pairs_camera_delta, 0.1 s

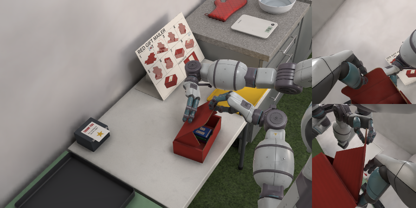R 141 62 1689, -29 96 1, 2 1 -100, 98, tips 21 -1 153, 30 117 155, 6 117 155. L 248 11 1555, -69 18 70, 56 74 37, 0, tips 22 -50 152, 31 -67 154, 6 -68 153. Base. Camera 1338, -8 -72 -69

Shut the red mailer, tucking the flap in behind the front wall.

R: position x=+0 y=+0 z=+0 rotation rx=-0.2 ry=+0.3 rz=+0.1 grip=-1 thumb thumb_x=+1 thumb_y=+0 thumb_z=+0 index index_x=+0 index_y=+0 index_z=+0 middle middle_x=+0 middle_y=+0 middle_z=+0 | L: position x=+1 y=+2 z=+1 rotation rx=+0.4 ry=-0.7 rz=+0.7 thumb thumb_x=+5 thumb_y=-32 thumb_z=-16 index index_x=-3 index_y=+22 index_z=-11 middle middle_x=+1 middle_y=+10 middle_z=-4 | base forward=+0 left=+0 turn_left=+0.0
